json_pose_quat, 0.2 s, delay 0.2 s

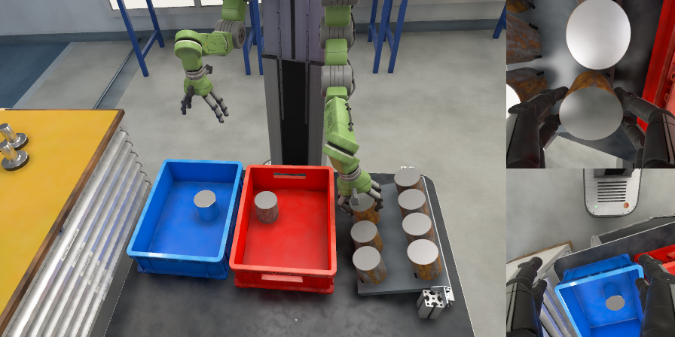R 345 -179 1007, 0 0 -100, 0 100 0, 126, tips 18 -74 147, 18 74 147, -18 74 147, -18 -74 147. L 460 405 872, -10 32 -94, 27 -90 -33, 58, tips 20 37 146, 18 -37 146, -18 -37 147, -18 38 146. Base. Camera 1189 454 1798, -60 -34 -73, -40 91 -10
{"right": {"position": [0.345, -0.179, 1.007], "rotation": [0.001, 0.000, -1.000, 0.001], "gripper": 0.126, "thumb": [0.018, -0.074, 0.147], "index": [0.018, 0.074, 0.147], "middle": [-0.018, 0.074, 0.147], "ring": [-0.018, -0.074, 0.147]}, "left": {"position": [0.460, 0.405, 0.872], "rotation": [0.167, -0.976, -0.141, 0.026], "gripper": 0.058, "thumb": [0.020, 0.037, 0.146], "index": [0.018, -0.037, 0.146], "middle": [-0.018, -0.037, 0.147], "ring": [-0.018, 0.038, 0.146]}, "base": [0.000, 0.000, 0.000]}

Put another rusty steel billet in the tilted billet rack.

{"right": {"position": [0.344, -0.179, 1.007], "rotation": [0.001, 0.000, -1.000, 0.000]}, "left": {"position": [0.461, 0.405, 0.861], "rotation": [0.170, -0.975, -0.140, 0.029], "gripper": 0.043, "thumb": [0.019, 0.000, 0.133], "index": [0.018, 0.013, 0.124], "middle": [-0.018, 0.012, 0.125], "ring": [-0.018, -0.012, 0.125]}}
